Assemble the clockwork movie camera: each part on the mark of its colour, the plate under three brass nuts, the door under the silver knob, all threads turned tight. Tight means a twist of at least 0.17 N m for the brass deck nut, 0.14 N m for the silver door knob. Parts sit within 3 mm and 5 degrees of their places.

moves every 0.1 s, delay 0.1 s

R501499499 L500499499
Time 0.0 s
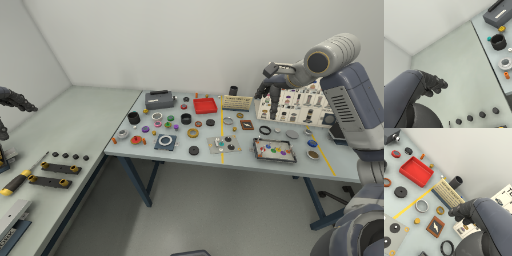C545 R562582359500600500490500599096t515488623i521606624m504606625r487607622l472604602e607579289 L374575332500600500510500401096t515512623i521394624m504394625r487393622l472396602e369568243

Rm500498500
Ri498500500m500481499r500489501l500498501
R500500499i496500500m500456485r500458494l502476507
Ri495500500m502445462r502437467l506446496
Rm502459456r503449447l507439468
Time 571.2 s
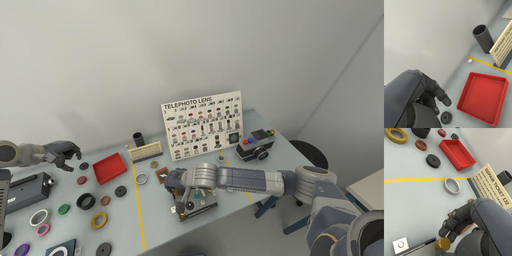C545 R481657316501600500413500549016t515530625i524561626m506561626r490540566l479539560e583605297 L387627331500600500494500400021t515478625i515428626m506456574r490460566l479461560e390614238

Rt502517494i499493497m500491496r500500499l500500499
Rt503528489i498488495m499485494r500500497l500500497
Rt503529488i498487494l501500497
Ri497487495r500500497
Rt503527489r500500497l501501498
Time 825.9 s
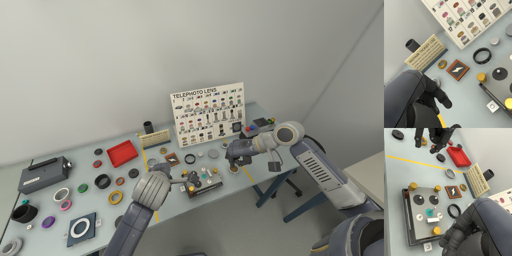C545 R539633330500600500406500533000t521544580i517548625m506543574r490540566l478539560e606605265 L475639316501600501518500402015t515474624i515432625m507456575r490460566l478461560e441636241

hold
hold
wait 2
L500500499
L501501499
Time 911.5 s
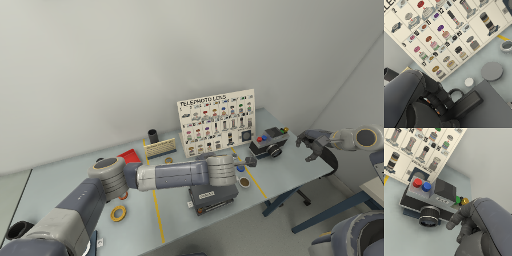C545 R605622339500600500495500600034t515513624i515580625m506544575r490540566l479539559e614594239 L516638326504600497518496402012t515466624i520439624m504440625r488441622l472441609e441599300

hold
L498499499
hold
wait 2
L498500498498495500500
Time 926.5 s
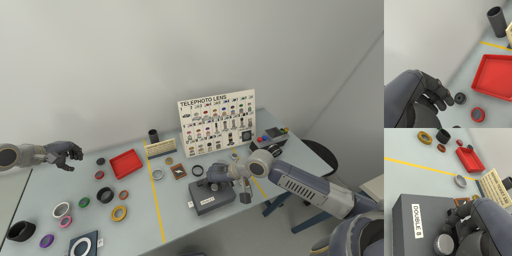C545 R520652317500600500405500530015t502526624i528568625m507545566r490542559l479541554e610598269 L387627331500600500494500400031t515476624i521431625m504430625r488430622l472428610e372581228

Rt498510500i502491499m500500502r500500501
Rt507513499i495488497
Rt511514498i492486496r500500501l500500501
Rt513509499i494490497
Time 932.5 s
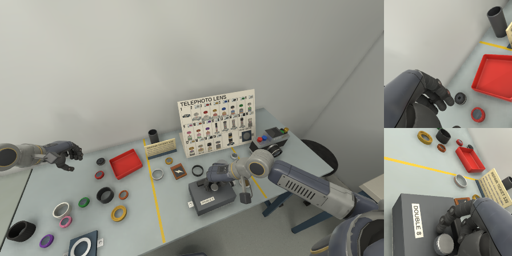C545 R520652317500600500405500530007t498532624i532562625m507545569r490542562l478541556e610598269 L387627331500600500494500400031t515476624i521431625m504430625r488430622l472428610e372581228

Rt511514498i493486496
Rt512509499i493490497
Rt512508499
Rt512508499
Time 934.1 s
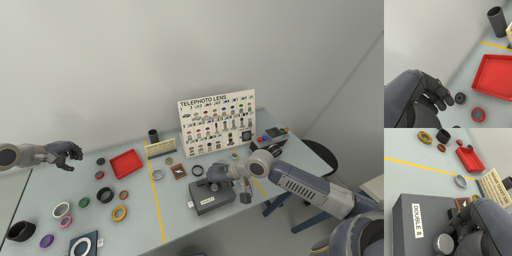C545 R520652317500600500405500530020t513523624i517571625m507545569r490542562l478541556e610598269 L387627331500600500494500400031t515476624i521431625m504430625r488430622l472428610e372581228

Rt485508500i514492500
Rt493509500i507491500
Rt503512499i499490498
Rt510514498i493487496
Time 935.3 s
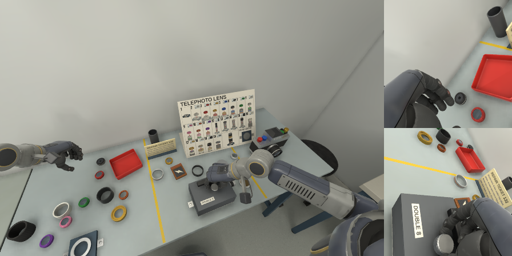C545 R520652317500600500405500530012t509528625i521565625m507545569r490542562l478541556e610598269 L387627331500600500494500400031t515476624i521431625m504430625r488430622l472428610e372581228

Ri496487496
Rt508515495
Rt502498499i499503500
Rt500495499i500505500
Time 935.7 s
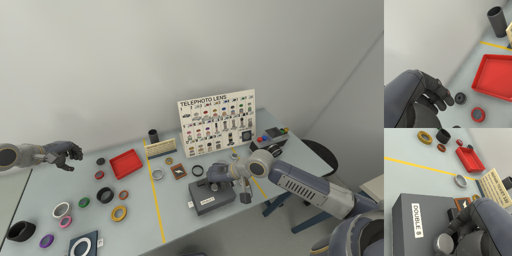C545 R520652317500600500405500530014t515527624i515566625m507545569r490542562l478541556e610598268 L387627331500600500494500400031t515476624i521431625m504430625r488430622l472428610e372581228

Rt498496500i502505500
Rt492499500i507502500
Rt486503500i513497500
Rt484507500i514493500
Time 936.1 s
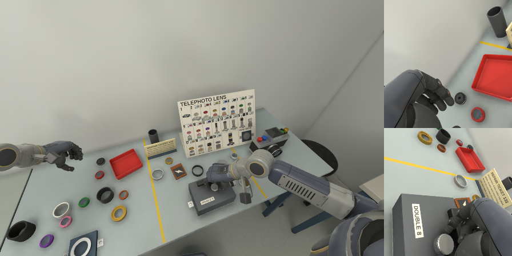C545 R520652317500600500405500530018t507524624i522570625m507545569r490542562l478541556e610598269 L387627331500600500494500400031t515476624i521431625m504430625r488430622l472428610e372581228

Rt489509500i510492500
Rt499510500i502491499
Rt507513499i495488497
Rt511514498i492486496
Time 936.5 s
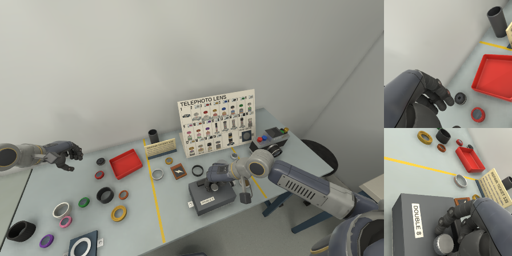C545 R521652318500600500405500530004t499534624i530560625m507545569r490542562l478541556e610598269 L387627331500600500494500400031t515476624i521431625m504430625r488430622l472428610e372581228

Rt512508500i494490497
Rt512508499
R500500499t513508499i494490496
Rt513509498i493490496
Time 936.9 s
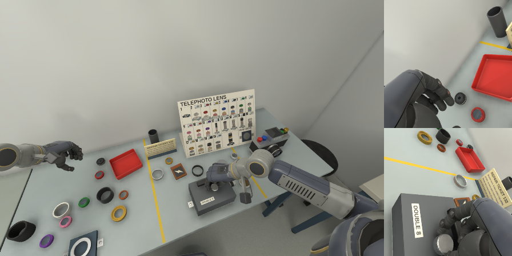C545 R520652318500600500405500530005t501533624i528561625m507545569r490542562l478541556e610598269 L387627331500600500494500400031t515476624i521431625m504430625r488430622l472428610e372581228

Rt514510497i493490495
Rt514511496i493490495
Rt514513496i494489496
Ri495488496
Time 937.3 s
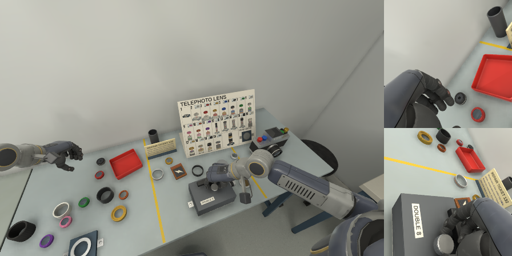C545 R520652317500600500405500530011t507528624i521565625m507545569r490542562l478541556e610598269 L387627331500600500494500400031t515476624i521431625m504430625r488430622l472428610e372581228

Rt510515496i497487496
Rt504500500i497501500
Rt503497499i499504500
Rt501496499i500505500
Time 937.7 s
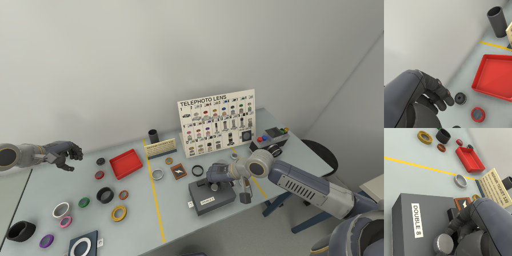C545 R520652318500600500405500530015t513526625i515567625m507545569r490542562l478541556e610598269 L387627331500600500494500400031t515476624i521431625m504430625r488430622l472428610e372581228

Rt496498500i504503500
Rt489501500i511499500
Rt485506500i515494500
Rt486508500i513492500
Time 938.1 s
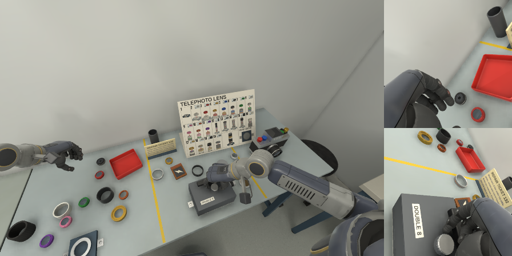C545 R520652317500600500405500530017t504525624i526569625m507545569r490542562l478541556e610598269 L387627331500600500494500400031t515476624i521431625m504430625r488430622l472428610e372581228

Rt494509500i505491499
Rt504512499i497489498
Rt511514498i493486496
Rt513509499i494490497
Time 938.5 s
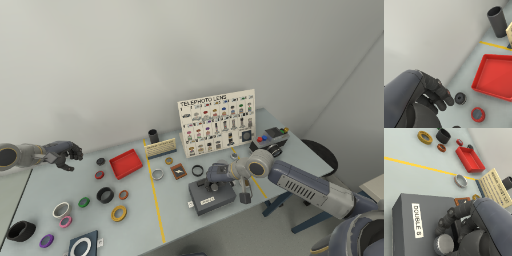C545 R520652318500600500405500530003t499534624i530559625m507545569r490542562l478541556e610598269 L387627331500600500494500400031t515476624i521431625m504430625r488430622l472428610e372581228

Ri494491497
Rt512508499
Rt512509498i493491496
Rt512510497i493491496
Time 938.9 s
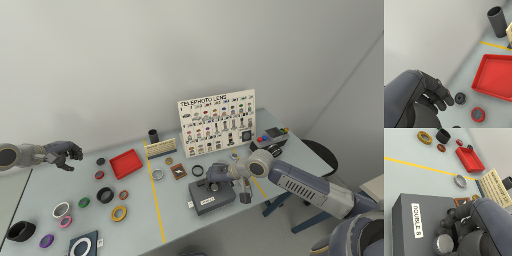C545 R520652318500600500405500530006t502532625i528561625m507545569r490542562l478541556e610598269 L387627331500600500494500400031t515476624i521431625m504430625r488430622l472428610e372581228

Rt513511497i493490496
Rt513512496i494489496
Rt512514496i495488496
Ri496488496
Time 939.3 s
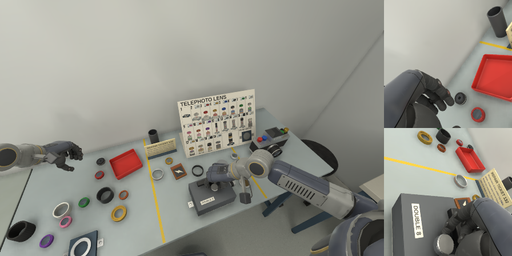C545 R520653318500600500405500530013t511528625i518565625m507545569r490542562l478541556e610598269 L387627331500600500494500400031t515476624i521431625m504430625r488430622l472428610e372581228

Rt504500500i497501500
Rt502498499i499504500
Rt501496499i500505500
Rt498497499i502504499
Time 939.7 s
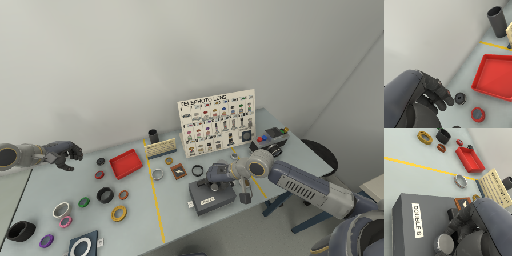C545 R520652317500600500405500530017t515525624i515569625m507545569r490542562l478541556e610598269 L387627331500600500494500400031t515476624i521431625m504430625r488430622l472428610e372581228

Rt491499500i508501500
Rt485504500i513496500
Rt485508500i515492500
Rt491509500i509492500
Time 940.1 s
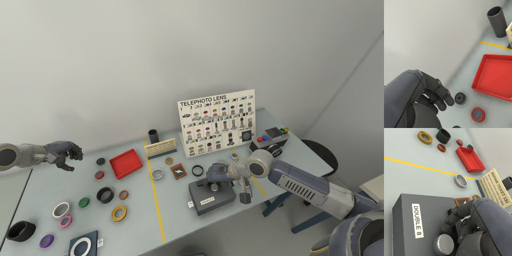C545 R520652317500600500405500530014t501527624i529567625m507545569r490542562l478541556e610598269 L387627331500600500494500400031t515476624i521431625m504430625r488430622l472428610e372581228

Rt501511500i501490499
Rt509513499i494487497
Rt511513498i492486496
Rt512509500i493490497
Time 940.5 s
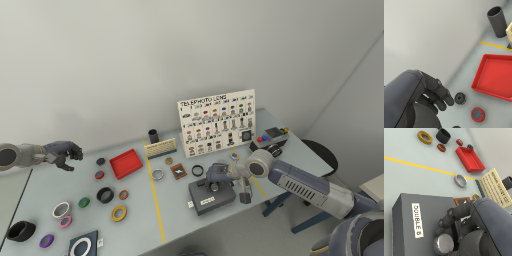C545 R520652318500600500405500530003t500534624i530559625m507545569r490542562l478541556e610598269 L387627331500600500494500400031t515476624i521431625m504430625r488430622l472428610e372581228

Rt512508499i494491496
Rt513508498i494491496
Rt513510497i493491495
Rt513510497i492490496
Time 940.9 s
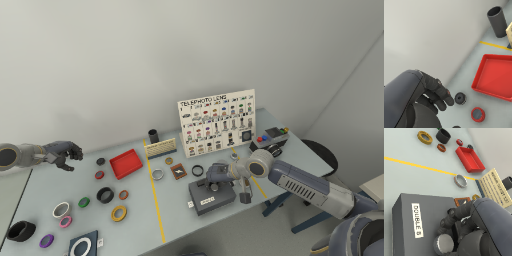C545 R520652318500600500405500530007t503531624i527561625m507545569r490542562l478541556e610598269 L387627331500600500494500400031t515476624i521431625m504430625r488430622l472428610e372581228

Rt513512497i493490496
Rt512513496i494488496
Rt511515496
Rt510515495i498487496
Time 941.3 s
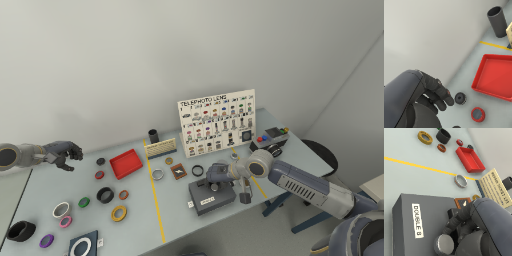C545 R520653317500600500405500530013t512527625i517565625m507545569r490542562l478541556e610598269 L387627331500600500494500400031t515476624i521431625m504430625r488430622l472428610e372581228

Rt503499499i498502500
Rt502496499i499505500
Rt499496500i500505500
Rt494499500i506502500
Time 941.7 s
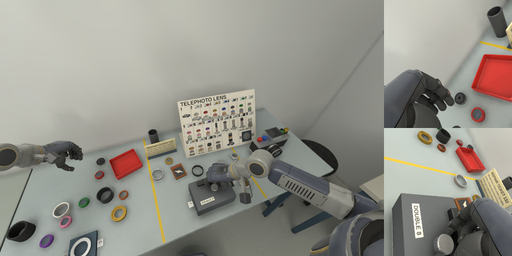C545 R520652317500600500405500530019t515524624i515570625m507545569r490542562l478541556e610598269 L387627331500600500494500400031t515476624i521431625m504430625r488430622l472428610e372581228

Rt487503500i512498500
Rt484507500i515494500
Rt488509500i511492500
Rt497509500i504491499
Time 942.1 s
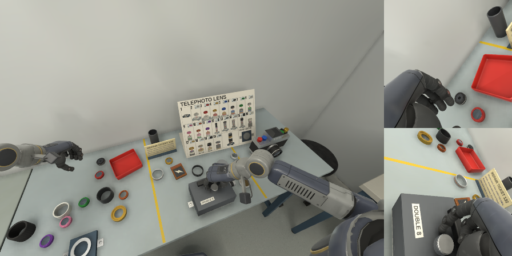C545 R520652318500600500405500530012t498529624i531565625m507545569r490542562l478541556e610598269 L387627331500600500494500400031t515476624i521431625m504430625r488430622l472428610e372581228

Rt506512499i496488497
Rt511514498i493486496
Rt512509499i493490497
Rt512508499
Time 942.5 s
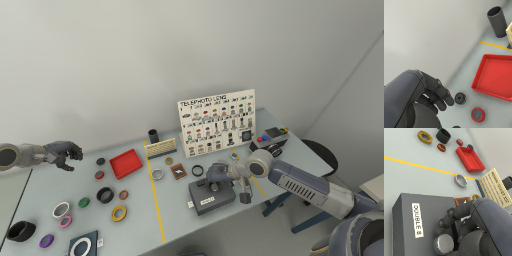C545 R520653317500600500405500530003t500534624i530559625m507545569r490542562l478541556e610598269 L387627331500600500494500400031t515476624i521431625m504430625r488430622l472428610e372581228

Rt512508499
Rt512510498i493491496
Rt513510497
Rt514511496i493490495
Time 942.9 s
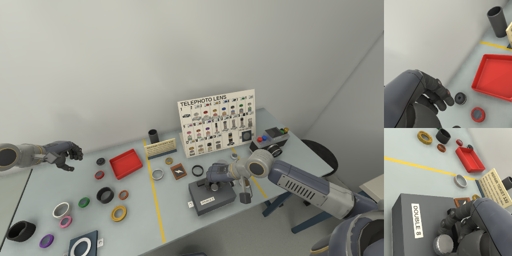C545 R520652317500600500405500530009t505530625i525563625m507545569r490542562l478541556e610598269 L387627331500600500494500400031t515476624i521431625m504430625r488430622l472428610e372581228

Rt513513496i494489496
Rt511514496i494488496
Rt509515496
Rt503500500i497501500
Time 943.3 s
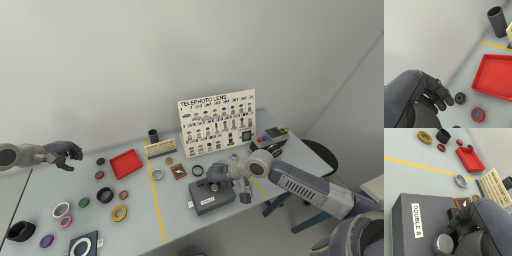C545 R520653317500600500405500530013t514527625i516565625m507545569r490542562l478541556e610598268 L387627331500600500494500400031t515476624i521431625m504430625r488430622l472428610e372581228

Rt501497499i499504500
Rt501496499i500505500
Rt497497499i504503499
Rt490500500i509500500
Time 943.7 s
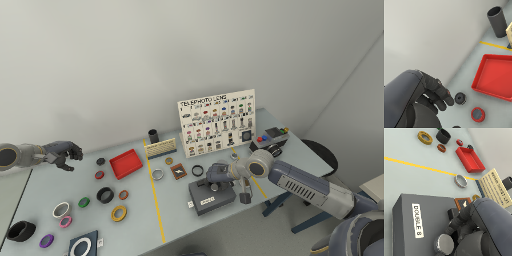C545 R520652317500600500405500530019t514524624i516570625m507545569r490542562l478541556e610598269 L387627331500600500494500400031t515476624i521431625m504430625r488430622l472428610e372581228

Rt485505500i514495500
Rt485508500i513493500
Rt492509500i507492500
Rt502511500i499490499
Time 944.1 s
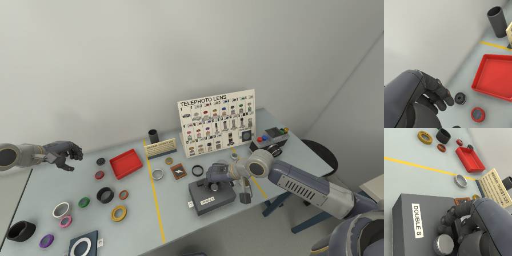C545 R520652317500600500405500530009t497530624i531564625m507545569r490542562l478541556e610598269 L387627331500600500494500400031t515476624i521431625m504430625r488430622l472428610e372581228

Rt510514499i494487497
Rt511513498i493487496
Rt512508499i494491496
Rt512508499
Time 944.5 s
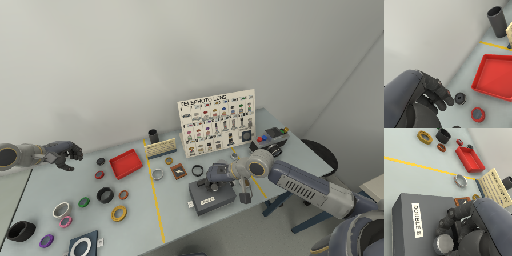C545 R520652318500600500405500530003t500534624i529560625m507545569r490542562l478541556e610598269 L387627331500600500494500400031t515476624i521431625m504430625r488430622l472428610e372581228

Rt513508498i494491496
Rt513509498i493490496
Rt514510497i493490496
Rt514512497i493489496
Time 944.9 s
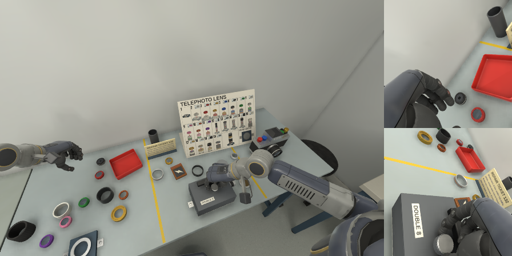C545 R520653317500600500405500530010t505529624i524563625m507545569r490542562l478541556e610598269 L387627331500600500494500400031t515476624i521431625m504430625r488430622l472428610e372581228

Rt513513496i494489496
Ri495488496
Rt510515495
Rt503499500i498503500
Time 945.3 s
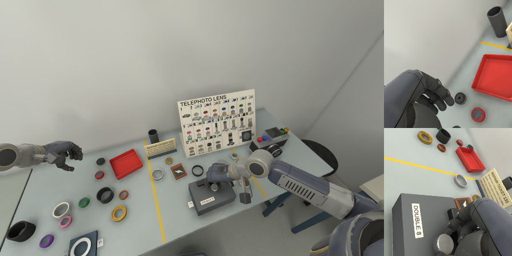C545 R520653317500600500405500530014t513527625i516566625m507545569r490542562l478541556e610598269 L387627331500600500494500400031t515476624i521431625m504430625r488430622l472428610e372581228

Rt501496500i500505500
Rt498496500i502505500
Rt492499500i507502500
Rt486503500i512497500
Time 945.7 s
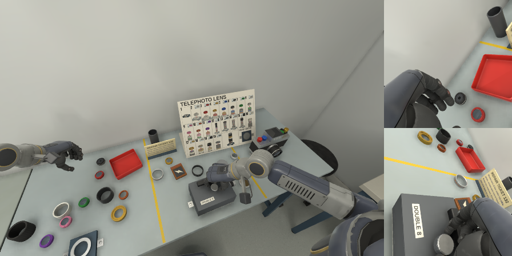C545 R520652317500600500405500530020t512523625i518571625m507545569r490542562l478541556e610598269 L387627331500600500494500400031t515476624i521431625m504430625r488430622l472428610e372581228

Rt484507500i514493500
Rt489509499i510492499
R501500499t499510499i503491499
Rt508513499i496488498
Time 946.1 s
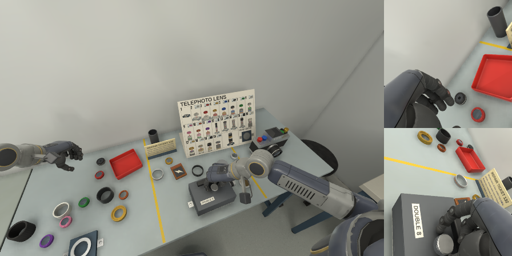C545 R520652317500600500405500530007t497532624i532562625m507545569r490542562l478541556e610598269 L387627331500600500494500400031t515476624i521431625m504430625r488430622l472428610e372581228

Rt511514498i492486496
Rt512508500i493490497
Rt512508499
Rt513508498i494491496
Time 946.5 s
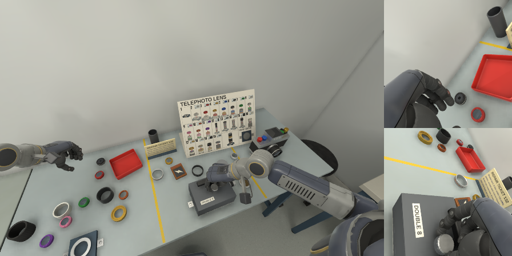C545 R520652318500600500405500530005t501533625i528561625m507545569r490542562l478541556e610598269 L387627331500600500494500400031t515476624i521431625m504430625r488430622l472428610e372581228

Rt513510498i494491496
Rt513511497i493490496
Rt513512496i494489495
Rt512513496i494488496
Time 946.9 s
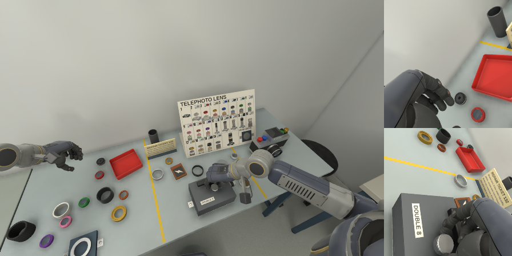C545 R520653317500600500405500530010t506529625i523564625m507545569r490542562l478541556e610598269 L387627331500600500494500400031t515476624i521431625m504430625r488430622l472428610e372581228

Rt511514496i495488496
Rt509515496
Rt503499499i497502499
Rt501496499i499505500
